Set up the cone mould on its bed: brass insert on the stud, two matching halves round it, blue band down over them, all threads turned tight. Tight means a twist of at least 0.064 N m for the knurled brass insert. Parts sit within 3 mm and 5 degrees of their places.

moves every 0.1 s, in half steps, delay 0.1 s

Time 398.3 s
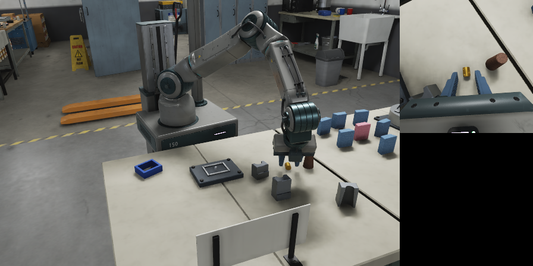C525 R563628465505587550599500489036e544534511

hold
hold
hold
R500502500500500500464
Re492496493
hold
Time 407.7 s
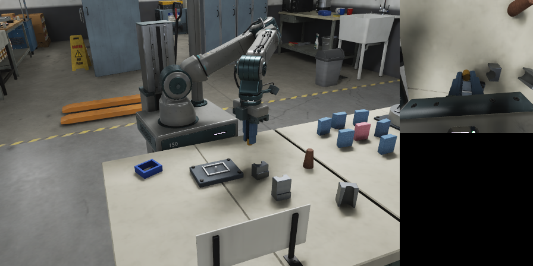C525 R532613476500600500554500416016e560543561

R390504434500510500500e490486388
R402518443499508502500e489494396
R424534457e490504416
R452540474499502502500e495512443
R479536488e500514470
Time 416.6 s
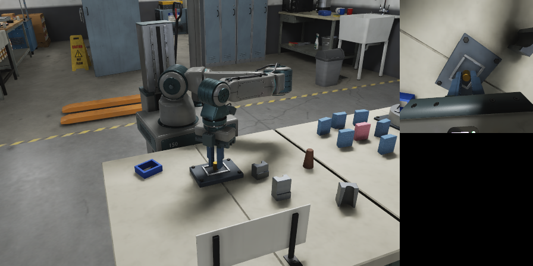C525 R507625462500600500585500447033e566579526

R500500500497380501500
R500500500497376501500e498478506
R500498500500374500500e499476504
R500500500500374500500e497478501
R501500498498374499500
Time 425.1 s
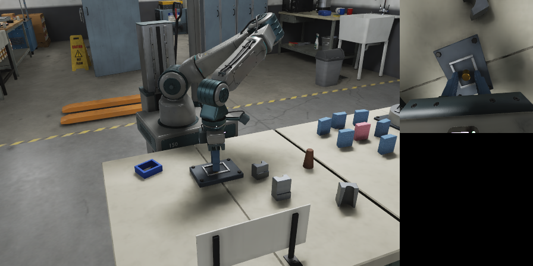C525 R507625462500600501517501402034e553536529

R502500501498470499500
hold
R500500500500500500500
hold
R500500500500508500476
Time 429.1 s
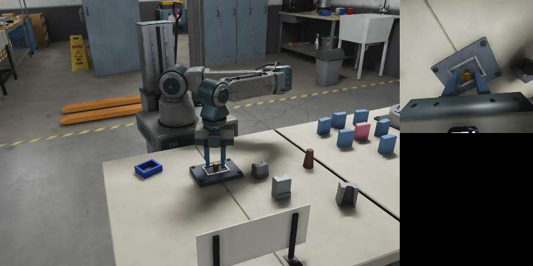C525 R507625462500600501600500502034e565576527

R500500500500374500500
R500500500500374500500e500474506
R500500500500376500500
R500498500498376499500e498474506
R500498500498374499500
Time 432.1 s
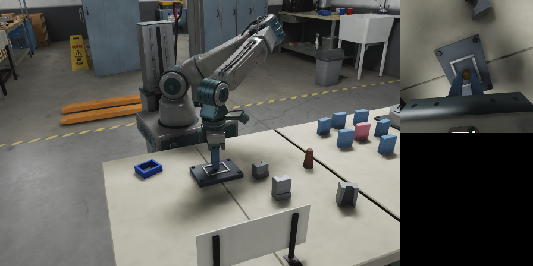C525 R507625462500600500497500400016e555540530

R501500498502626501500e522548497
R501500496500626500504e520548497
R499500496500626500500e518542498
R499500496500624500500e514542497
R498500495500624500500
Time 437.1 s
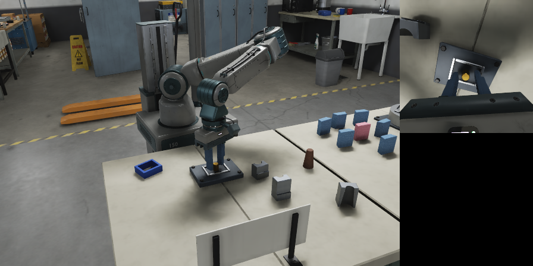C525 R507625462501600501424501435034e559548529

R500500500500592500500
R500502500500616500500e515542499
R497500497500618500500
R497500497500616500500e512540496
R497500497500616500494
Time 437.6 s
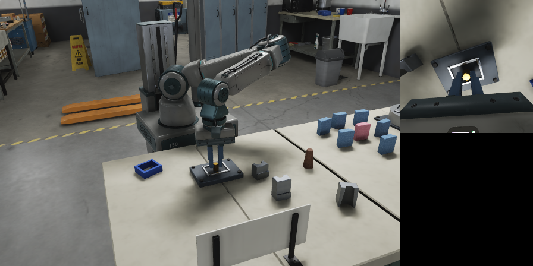C525 R507625462501600500400501501016e562555530

R497500497499618502500e510538497
R497500497500618500500e510538497
R497500497500618500500
R497500497500618500500e506532496
R497500497499618502500
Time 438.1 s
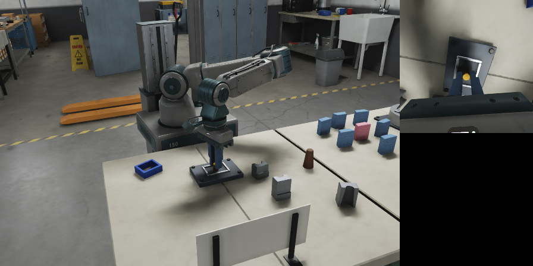C525 R507625462501600500449501586016e564563529

R497500497499618502500e505532498
R497500497499616502500e504534495
R497500497500616500500e503532492
R496500499500618500500
R497500497500616500500e502526494
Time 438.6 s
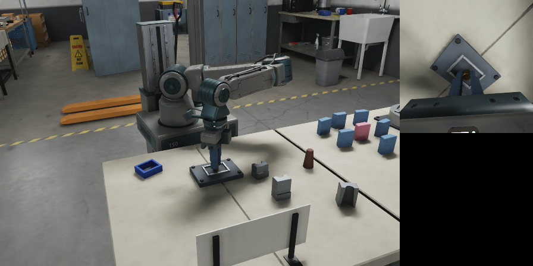C525 R507625462500600500548500588016e565571528

R497500497499602502500
R497500497499582502500e501524496
R497500497499556502500
R497500497499534502500
R497500497497516501500
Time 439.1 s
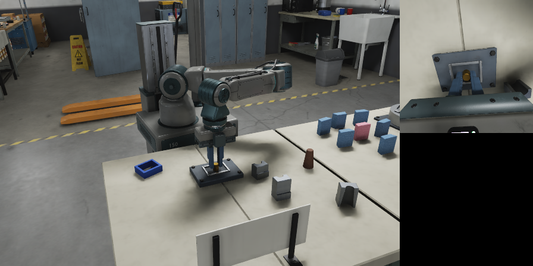C525 R507625462499600501596500527016e566576527

R497500497498508499500
hold
hold
R496500499499518502500
R496500499499536502500e502512501
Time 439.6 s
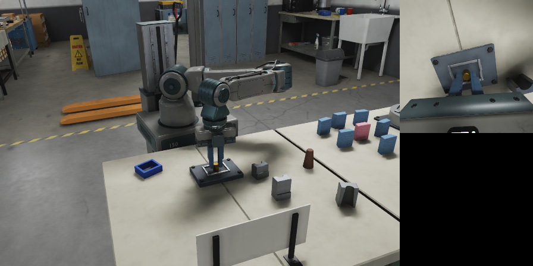C525 R507625462500600500598500519016e566576527

R498500499500536500500
R498500499500524500500
R498500499500512500500
R498500499499506502500
hold
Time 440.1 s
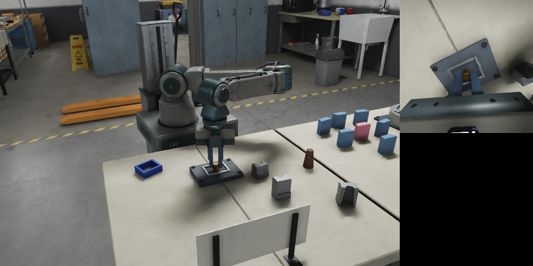C525 R507625462500600500600500496016e566577527

R498500499500502500500
hold
hold
R498500499499500502540
R498500499500500500540
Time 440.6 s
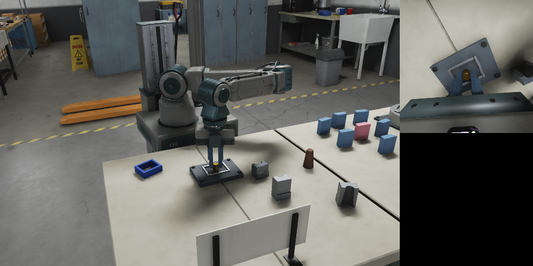C525 R507625462500600500600500495016e566577527

R498500499500500500540
R500500500500500500516
R500500500
hold
R500492500
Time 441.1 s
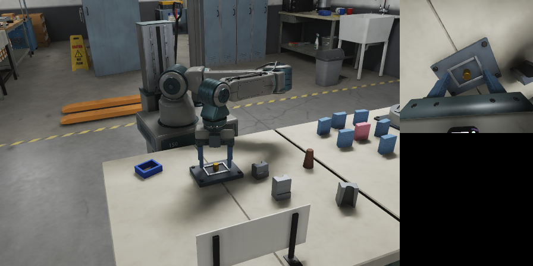C525 R507625462499600500600501494072e566577527

R500480500
R508460496500496500500
R521438490500490500500e495436513
R544432478500470500500e493426519
R570446466500442500500e493442519
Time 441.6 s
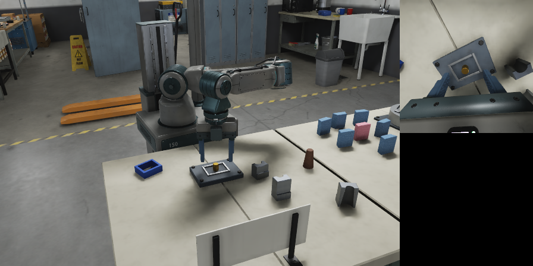C525 R509618461499600500600501498072e565571528

R583468458500418500500e496466516
R585486459500406500500e497476509
R580496461501404498500e498484506
R580500461501404498500e496482501
R580502461499404497500e494484493
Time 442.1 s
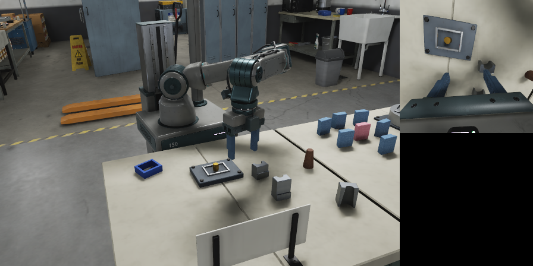C525 R528610451499600500579501562072e564561531

R578502460498402499500e493486489
R578502460498402499500e493488485
R578502460501404498500e491490478
R578502460501404498500e491492473
R578502460498404499500e490494469
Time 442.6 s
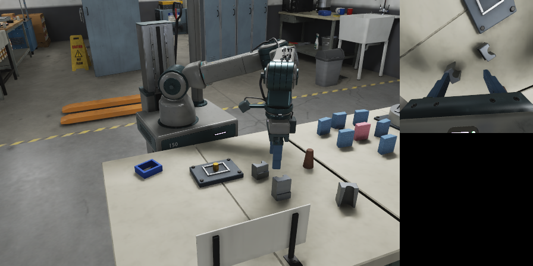C525 R549610441499600500504500600072e562557528

R580502461498404499500e489496466
R579502463501404498500e486500463
R578502460501402498500e484504451
R582502457501402498500e479510448
R586502457498414499500
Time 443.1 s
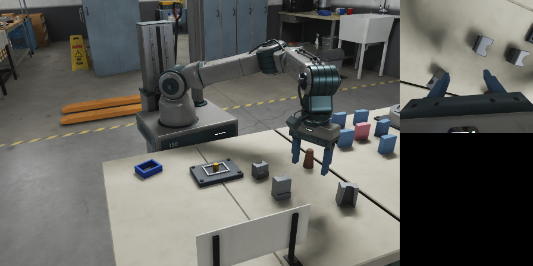C525 R569611431499600500426499568072e559557518

R589502456498434499500
R576502462501458498500
R551502472501478498500
R527502484
hold
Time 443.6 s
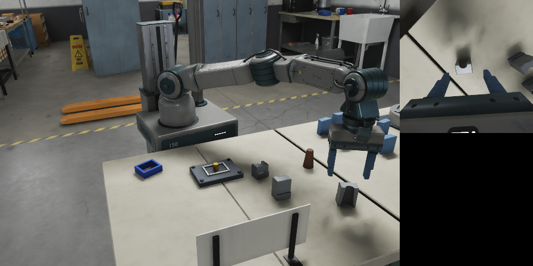C525 R588612421499600500402499521072e551562500

hold
hold
hold
R497510501500498500500
R494522500
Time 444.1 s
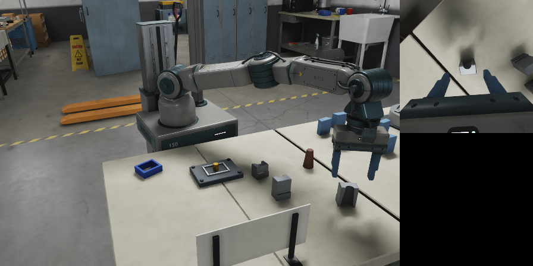C525 R590612420500600500402500521072e550562498

R494544500500494500500
R496556501500492500500
R497552501e513528511
R500534500
R500518500
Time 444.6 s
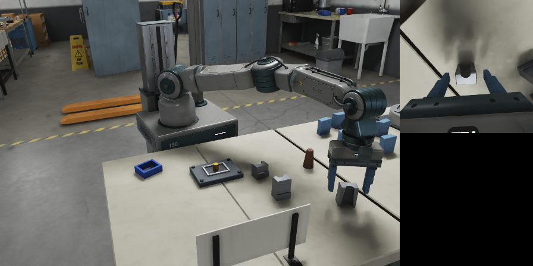C525 R589623421500600500401500517072e552566501

hold
hold
hold
R500498500500500500460
R500498500500500500460
R500500500500500500460
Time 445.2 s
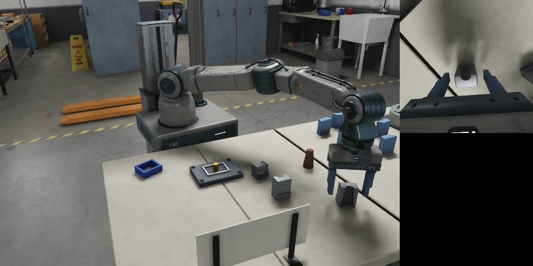C525 R589624421500600500401500517068e553568501

R500500500500500500460
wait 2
R500492500
R500480500
R495454502500502500500
R487424506500504500500
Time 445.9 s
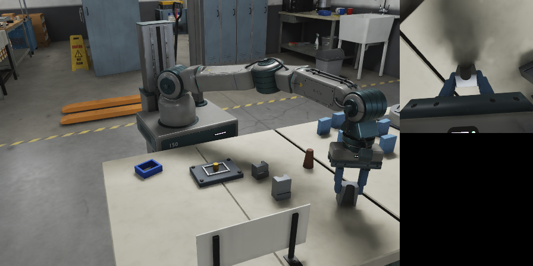C525 R589622421500600500401500517042e553567501

R469406516500514500500
R445402529500526500500e512442553
R415422546500538500500e524446579
R391454558500546500500e528452593
R378482566500550500500e526464592
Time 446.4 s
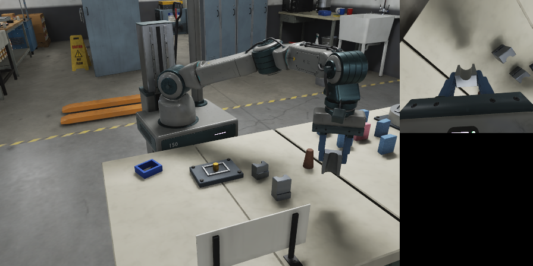C525 R576602428500600500407501537042e555554510

R373494569501552503500e521476582
R370498570501554503500e515482569
R371500568502554501500e511486557
R371500568500554500500e506488547
R371498568501554503500e504490536
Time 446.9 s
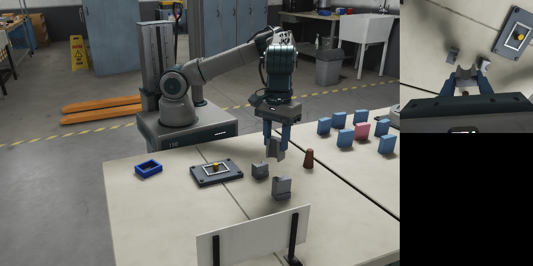C525 R544601445501600500434501575042e559548531

R373504567501550503500e502494524
R376516565502544501500e502498513
R393536555500534500500e504508501
R422554540499520502500e506518494
R453558523501510503500e508524490
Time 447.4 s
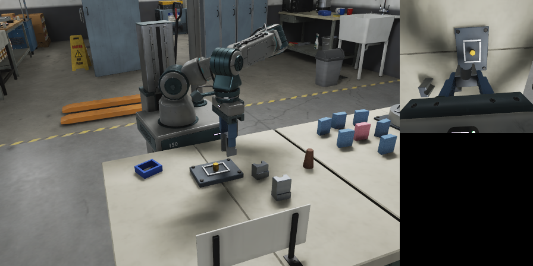C525 R514606461501600499466501594042e560546536

R479548510
R493528502
hold
hold
hold
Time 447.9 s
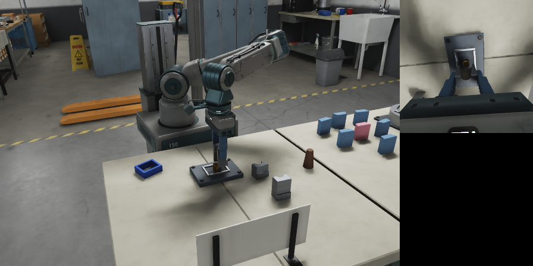C525 R510615463500600500468500595042e561550534

hold
R500498500
R500502500500498500500
R499506502
R499508502
R500508500
R500508500
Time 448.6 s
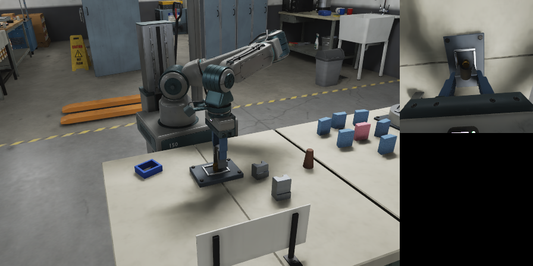C525 R510616463500600500467500595042e562551534

R500508500
R499508502
R500508500
R500508500
R500508500
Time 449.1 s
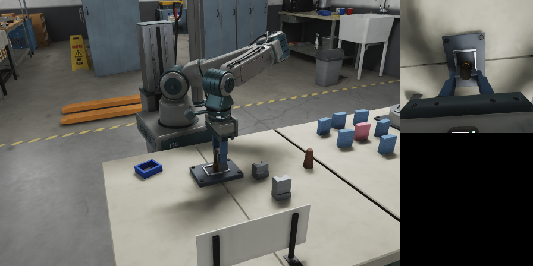C525 R510619463500600500467500595042e562552534

R500508500
R500508500
R500498500
hold
hold
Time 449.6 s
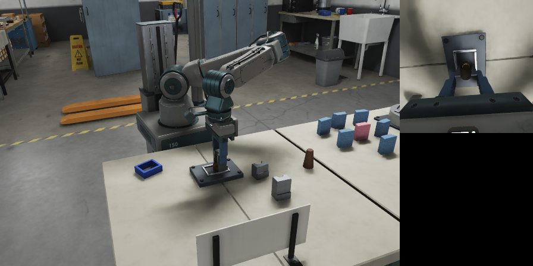C525 R510620463500600500467500595042e562552534

hold
hold
hold
R500500500500500500530
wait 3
R499494502
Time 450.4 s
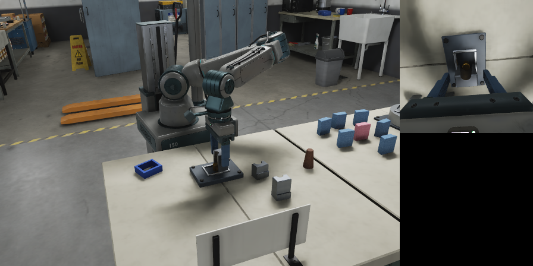C525 R510620463500600500467500595072e562552534

R499482502
R503466499500498500500
R509448493500496500500
R522440480500484500500e492474505
R545448463500456500500e489476500
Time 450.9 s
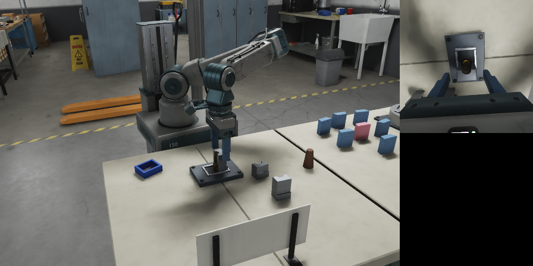C525 R511613463500600500466500594072e561548535

R565466449500430500500e488474493
R572484443498414499500e486476486
R572492443498406499500e485478482
R571500445498404499500e486484476
R573502446500404500500e486486469
